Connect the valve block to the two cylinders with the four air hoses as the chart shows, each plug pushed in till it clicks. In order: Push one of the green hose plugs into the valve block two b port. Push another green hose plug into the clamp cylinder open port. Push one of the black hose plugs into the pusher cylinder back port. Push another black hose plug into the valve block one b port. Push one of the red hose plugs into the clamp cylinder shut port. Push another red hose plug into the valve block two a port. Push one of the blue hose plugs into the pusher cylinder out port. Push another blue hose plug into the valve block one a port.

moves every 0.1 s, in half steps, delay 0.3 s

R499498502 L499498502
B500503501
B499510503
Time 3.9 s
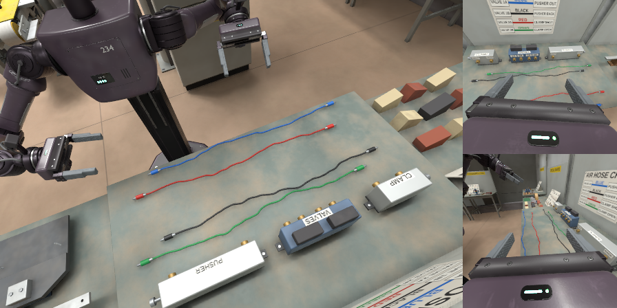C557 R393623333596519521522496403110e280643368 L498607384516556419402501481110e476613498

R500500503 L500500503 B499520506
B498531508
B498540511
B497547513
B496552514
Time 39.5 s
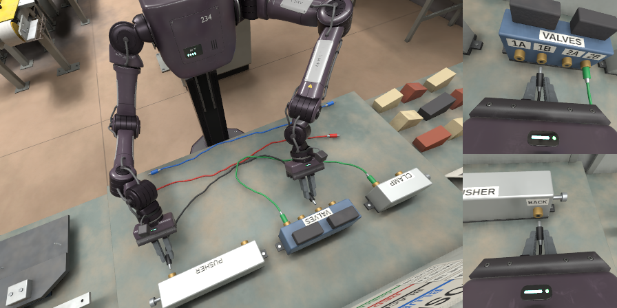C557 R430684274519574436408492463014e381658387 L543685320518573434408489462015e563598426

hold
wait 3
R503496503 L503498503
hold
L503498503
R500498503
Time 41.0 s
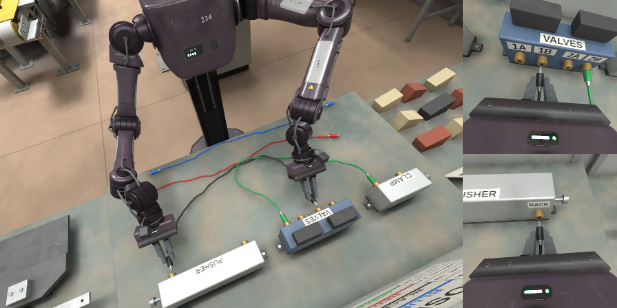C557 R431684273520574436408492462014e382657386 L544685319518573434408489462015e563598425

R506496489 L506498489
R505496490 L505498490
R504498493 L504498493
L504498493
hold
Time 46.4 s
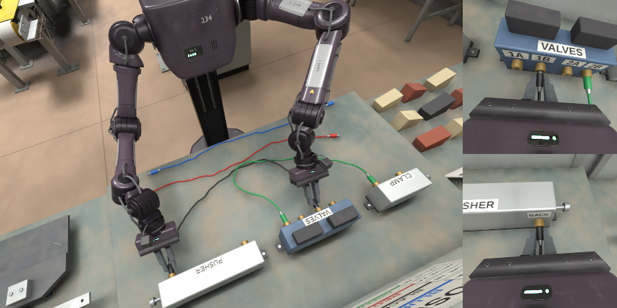C557 R433684268519574436408491462014e384655382 L545685314518573434408489463015e560598422

R504498496 L514496468
L512496472
R503498497 L511496476
R501498501 L506496489
R501498504 L501496499
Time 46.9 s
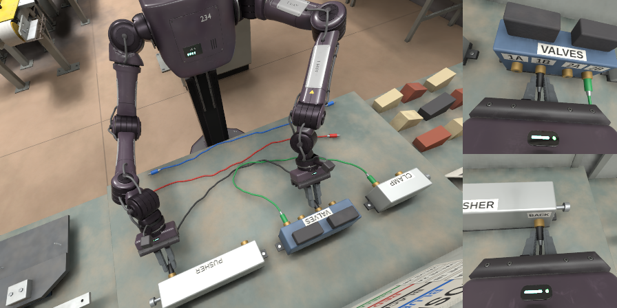C557 R433684268519575436408491462014e385654381 L546685313517575436408490463015e559599421

R498498507 L498496504
L497496506
R498498507 L497496506
L497496506
hold
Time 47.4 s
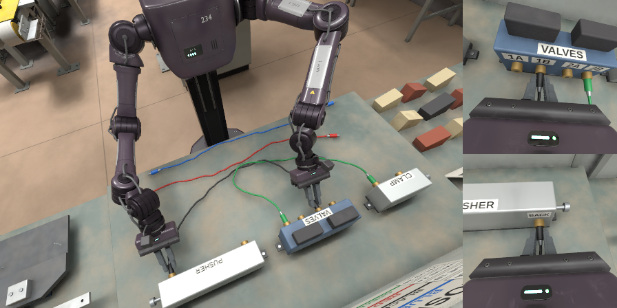C557 R433684268519574436408491462014e384654381 L546685313518574435408489463015e560599421

hold
R498498504500500500510 L498496504499500499510
R501498501500500500513 L500496500499500499512
hold
hold
hold
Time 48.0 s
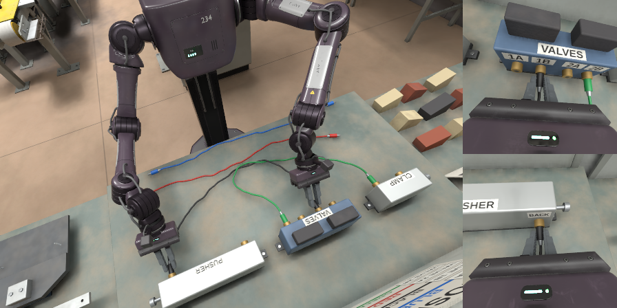C557 R433684268519574436408491463014e384655382 L546685313518573434408490463015e560599422

R500494503500500500506 L501498504500500500504
R494470514e507504502 L498482513
R488446531500502500504e507510510 L494462522500500500506
R479442550501512499500 L493446537500498500500
R467450559501524499500 L499444548500492500500
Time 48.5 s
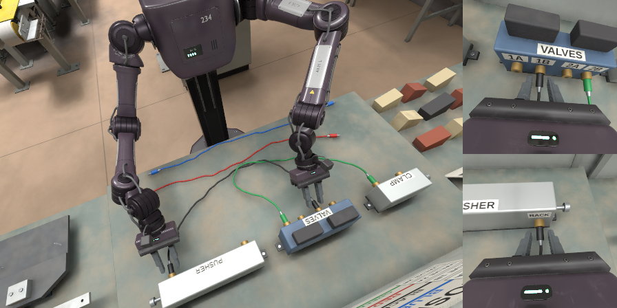C557 R433683268519574436408491463033e384654382 L546684313519573434408490463031e560599422

R466474557503530500500 L513462560501484499500
R468494550503534500500 L528484567504478499500
R468504547504536499500 L534500567504474499500e512492522
R469504549503536497500 L535504566503472500500
R469504549501536499500 L536506567504472499500
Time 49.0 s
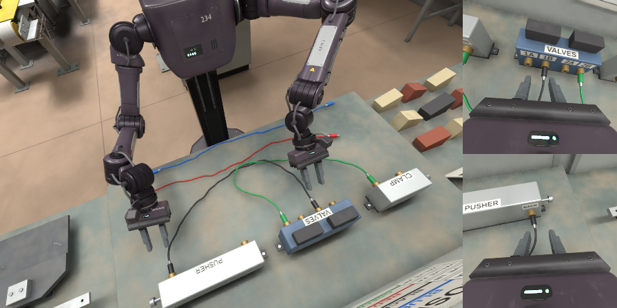C557 R426672281508575434402493480037e384660389 L546673326524573436411491455037e565592429

R467504550501536499500 L536506570503472497500
R468504550501536499500 L535506569503474497500
R469506549501536499500 L535506569504474499500
R469506549501536499500 L535508569504472499500
R469506549501536499500 L534510567504472499500
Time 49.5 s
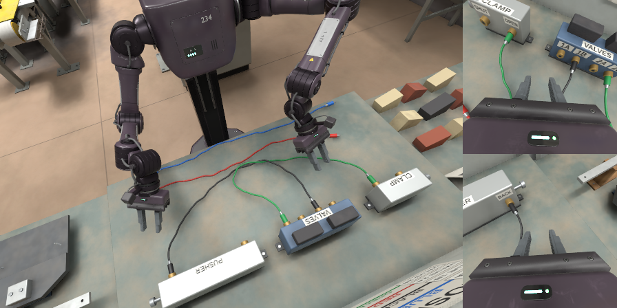C557 R417674294487576437401495514037e379664397 L556674344540575447426493434037e570592436

R469508549503536497500 L534510567504472499500e503498509
R470510550503534497500e480496514 L533510570503472500500
R470510550500534497500e477494514 L533512570504474502500
R469510551499536499500 L533516570506474500500e504498510
R469512551501536499500 L532518569504474499500e500490503
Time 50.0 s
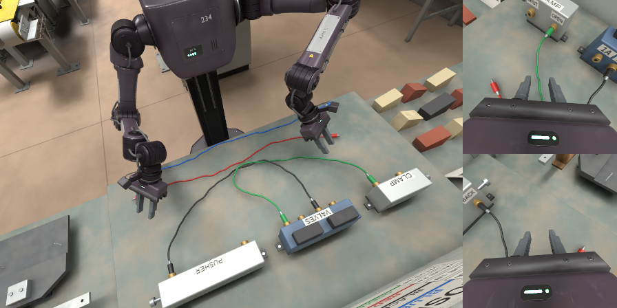C557 R408676307468578446412497547037e374664402 L566676363552576461445496417037e572593441

R470514550501536499500 L529518563503474500500
R470518550500536497500 L524518554503478500500
R472520549500534497500 L517516544503484500500e500498500
R475518543500528497500 L513512534503488500500e497492494
R479516533500522500500 L509508524503490500500e497496494
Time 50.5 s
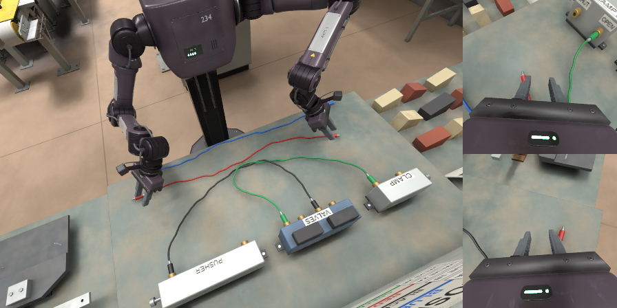C557 R400680321453578459433499574037e368663407 L575681381559577478467498406037e574592445

R485510525500516500500 L509506519500492500500e500500500
R491508517501512499500 L507504513500494500500
R494504514500508500500 L503502511
R495502510500506500500 L501502510500498500500
R496500507 L503500509500498500500
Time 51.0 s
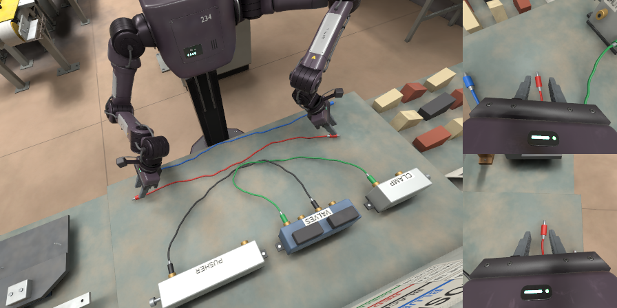C557 R395684331447579470451500587037e365663411 L578685388561578485477499403037e574591446

hold
R498500504500502500500 L500498503
hold
hold
hold
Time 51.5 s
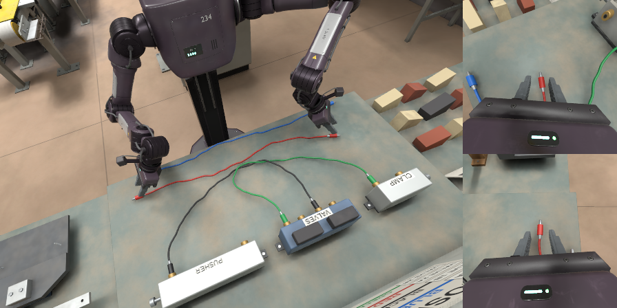C557 R394685332446579472454500589037e365663412 L579685390561578486479500402037e575592447

hold
hold
L497500500
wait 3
R485522493499496499500 L496520496
R473542487499494499500 L496542490
R476546489500496500500 L499544493
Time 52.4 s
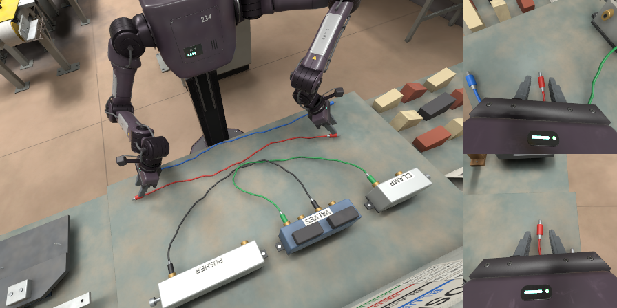C557 R394685332446579473455500589037e365663412 L578685390561578486479500402037e575592447

R487538495 L500534497
R497520500 L501520501
R500504503
hold
R499498501500500500463 L499496501500500500463
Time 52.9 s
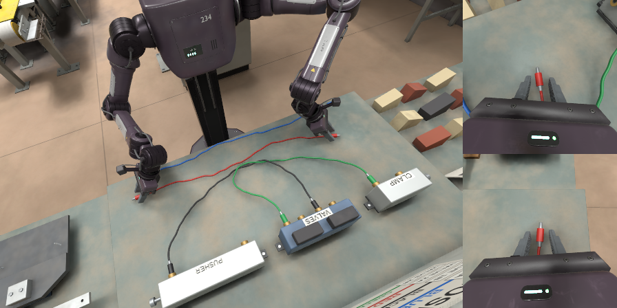C557 R389695330447580471452500588037e361662415 L578695388561578487479500402037e573596443

hold
hold
hold
hold
hold
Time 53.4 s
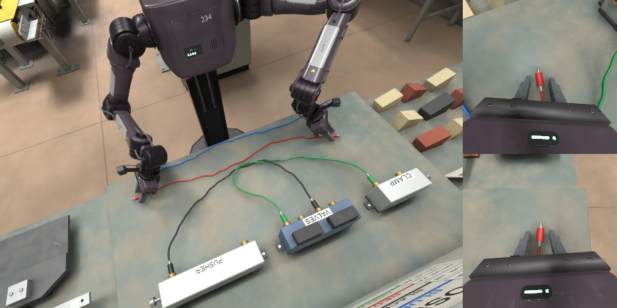C557 R390695330447580471452500588036e361662415 L578695388561578487479500402033e573596443

hold
hold
R508470506500494500500 L491480503500502500500
R521440510500486500500 L486458502500506500500e501478507
R542426510499480499500 L484440504500510500500e504468516
R561428506496474498500 L489432500500514500500
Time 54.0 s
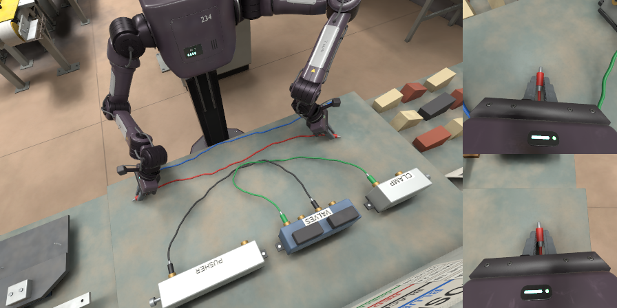C557 R390694330447580471452500588014e361662415 L578695388561578487479500402014e573596443

R584448498494470497500 L502440487501520499500
R601472493495468494500 L518458478503524500500
R608484489493468493500 L531472471503526500500
R611488489493468493500 L536482468501528499500
R609490490495466491500 L536486468501528499500
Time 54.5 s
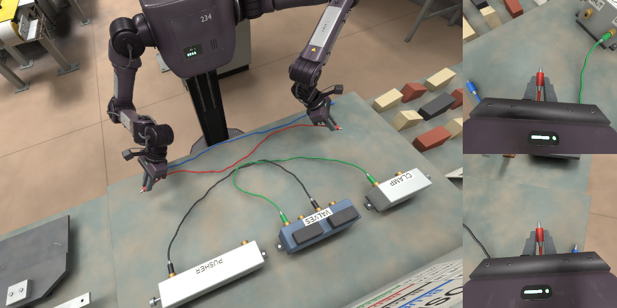C557 R407678331457579457433503574014e366664412 L576679386559578479465501406014e575589449

R608490492496466490500 L536488471501526499500e510518543
R609492493496466490500 L535490470501528499500
R611494492495466491500 L538496470501528499500
R611498492496468490500 L536500468501528499500
R611500492497468489500 L536504468501528499500
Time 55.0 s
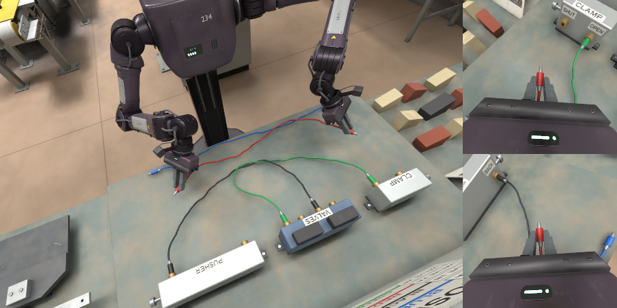C557 R437675328479579443414512549014e377665403 L587675377552578466442503418014e578590462

R609502493497466489500 L535506470500528497500
R608504494497466489500 L533508471500528497500e503516506
R608506494497466489500 L533512471501526499500
R608510494499468490500 L533516471501526499500
R608512494500468489500 L529514470500524497500
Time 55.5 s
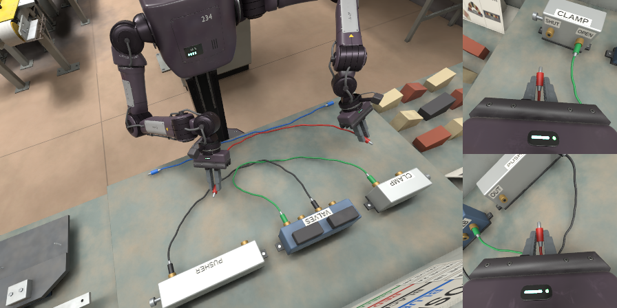C557 R469675325504578437404521519014e390665395 L598676368543578455423506437014e579593469

R606514496500466489500 L526514475500522497500
R608514497500466489500e553488483 L522512477500518497500
R605514497502468490500 L519510479500514500500
R595514498502472490500 L516508479500512500500
R581512498502474490500 L513506476499508499500
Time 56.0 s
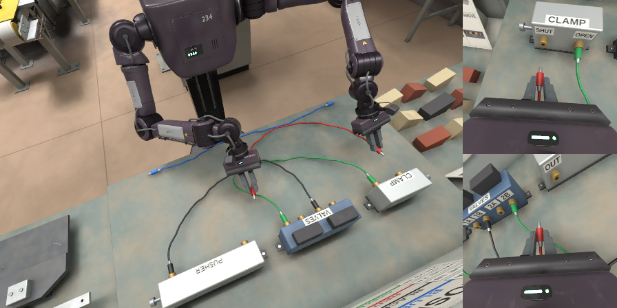C557 R500678324530576443405529488014e402661388 L607681360534578447411508456014e579595467

R565510493503480492500 L509506478
R548510487503486494500 L505504479
R530510480500492497500 L505502485
R518508475500496497500 L503500489
R509506478 L502498490
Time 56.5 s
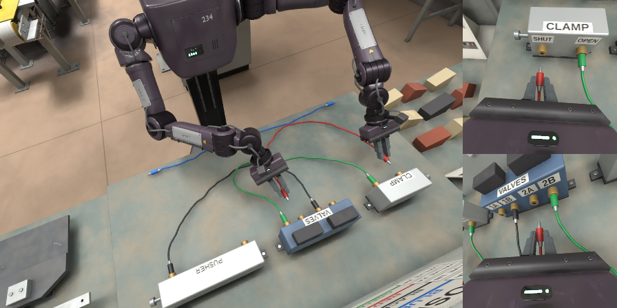C557 R524682322548574453413536467014e416656384 L612684353530577444408508463014e579597460

R503502480 L502496490
R503502483 L502496493
R503498486 L502498493
R502498490 L500498494
R500498492 L499496496
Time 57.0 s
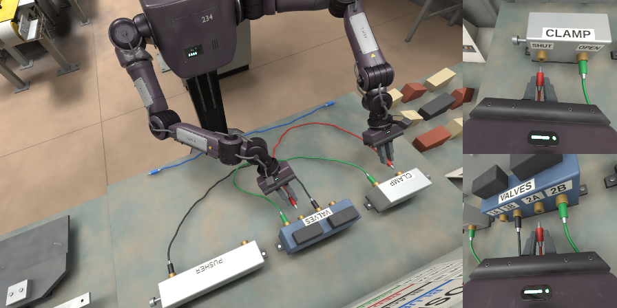C557 R529685316550574455414537465014e421652381 L613684349530577444408508462014e578597456

R500498494 L500496497
R499496496 L499498499
L497498500
hold
hold
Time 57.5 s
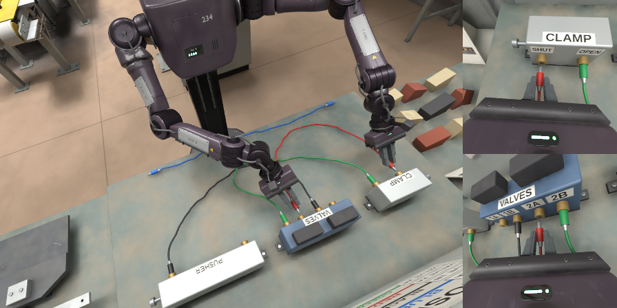C557 R530685313550574455414537465014e423650380 L614685347530577444408508462014e577598453

hold
hold
R496500501 L496496501
R494500500
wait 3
R496496498 L499496499
